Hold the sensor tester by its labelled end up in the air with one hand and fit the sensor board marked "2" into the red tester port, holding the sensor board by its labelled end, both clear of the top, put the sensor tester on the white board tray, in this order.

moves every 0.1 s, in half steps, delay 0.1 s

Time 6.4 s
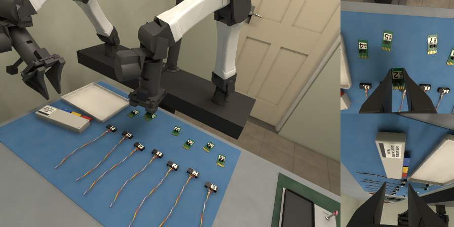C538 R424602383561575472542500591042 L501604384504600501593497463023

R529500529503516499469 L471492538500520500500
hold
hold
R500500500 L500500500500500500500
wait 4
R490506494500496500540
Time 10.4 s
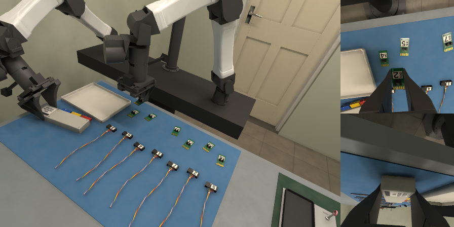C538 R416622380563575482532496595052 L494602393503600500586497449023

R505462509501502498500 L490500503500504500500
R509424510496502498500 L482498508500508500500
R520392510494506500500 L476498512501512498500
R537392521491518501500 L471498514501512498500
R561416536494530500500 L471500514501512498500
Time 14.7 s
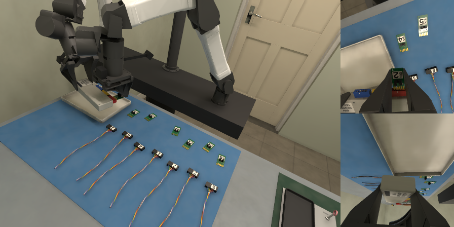C538 R441603399548576457570496571052 L477600393500600503575502434023

L497502497
hold
L498504495
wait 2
R510486496495498496500 L492504493498500504500
R517488501498496495500 L486504486496500505500
R527490509501492492500 L477506478492498510500
R537492520503490486500 L465504468489498515500
R552494536510484480500 L447502455482496523500
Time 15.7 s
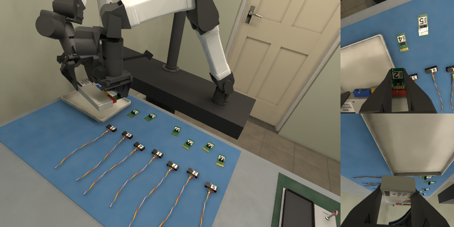C538 R441603400548576457570496571052 L476600392500600502575502434023

R569496552515480474500 L430500439476496531500
R586496570522476468500 L412496420469494539500
R601496585527472459500 L394490405463492548500
R618496602534468454500 L375482388458490556500
R630494616538464449500 L361478374453490561500
R631494619539464447500 L361474374451488562500
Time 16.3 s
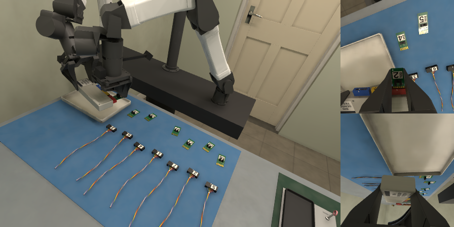C538 R442603401549577459569494572052 L475600391498600501575502434023

R628494615536466448500 L366474378453488561500
R612494596532470455500 L384482394459490552500
R594496575524474462500 L403488415467492545500
R575494555518478471500 L424494432473494534500
R557494534511484479500 L444498451481494525500
R537490515503488486500 L465500468488496514500
R517486496496494494500 L484502487495498507500
R494482478488500502500 L506502502502498496500
R477476462484506508500 L523502518507498488500
R474474459481506509500 L525502517507498488500
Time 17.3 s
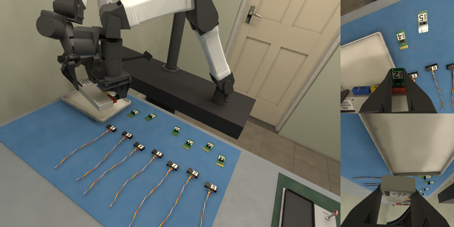C538 R441603400548576457571496571052 L475600392499600502574502433023

L524500514507498488500
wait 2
R492478471488502504500 L510502502504498495500
R505482483491498501500 L499502493500498500521
R504484484492498499500 L497502497499500502500
R502484486 L499502497
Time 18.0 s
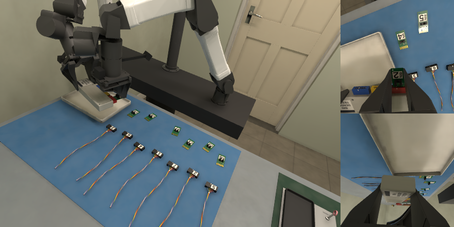C538 R441603400548576457570496571052 L475600391499600502575502434033

hold
L502498501
L506484502
L512468503
L525448502500498500500
R503484488492498499500 L541436495
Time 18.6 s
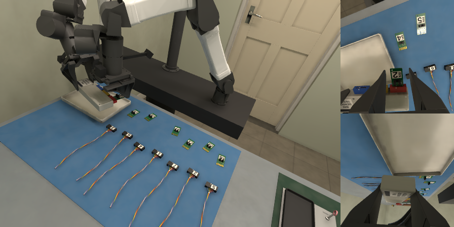C538 R441603400548576457570496571052 L477597392500600502575501434044

R496490498492492499500 L559446488
R490496513493484497500 L574466477
R479506537495474496500 L584484470
R471516551495470496500 L583490467
R472536547497472497500 L575492470
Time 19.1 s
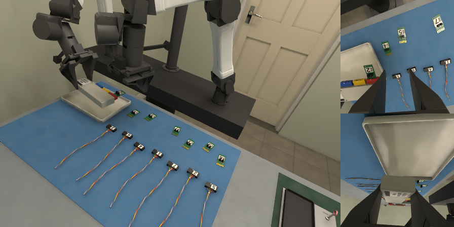C538 R437605406553576463562496579052 L493588387500600502575501434044

R481552535497478497500 L564492475
R491560516 L551492482
R500556504497496497500 L538494485
R502542494 L523496492
R500528494
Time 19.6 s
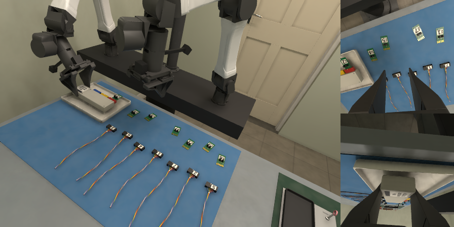C538 R433619413557577470552495585052 L506587382500600502575501434044

R503514493
R503508497
hold
hold
R500500500500500500500
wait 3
R500500500500500500517
hold
hold
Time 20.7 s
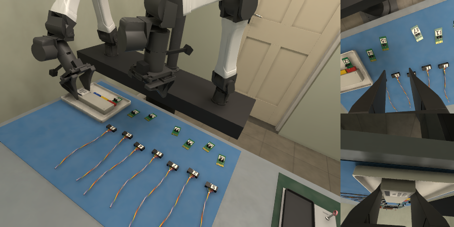C538 R434621412557576469551497586056 L506587382500600502575501434044

hold
R499494502
R497476503501500498500
R491452505
R475424507
R463410515
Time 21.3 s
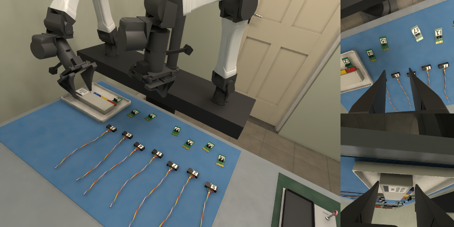C538 R433617413558576470551495586069 L506587382500600502575501434044

R455418520
R455436525
R465454522
R476466516
hold
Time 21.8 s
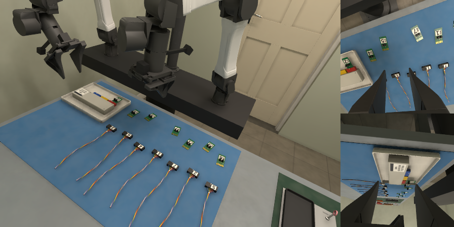C538 R423601418557576470552495586069 L506587382500600502575501434044

hold
R499492497
hold
hold
hold
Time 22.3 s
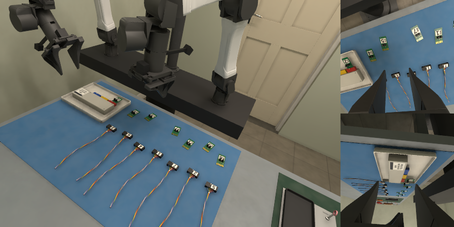C538 R422599419558576470551495586069 L506587382500600502575501434044

hold
hold
hold
hold
hold
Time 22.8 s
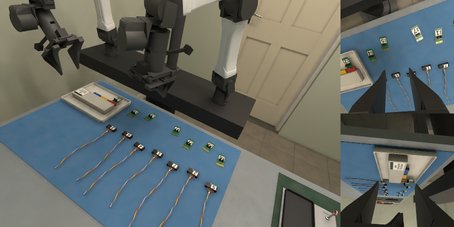C538 R422599419558576470551495586069 L506587382500600502575501434044

hold
hold
hold
hold
hold
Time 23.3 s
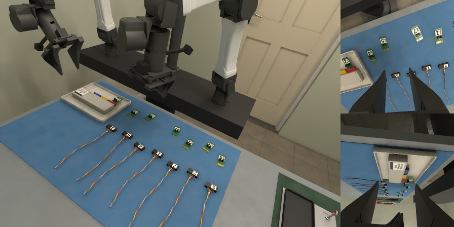C538 R422599419558576470551495586069 L506587382500600502575501434044

done
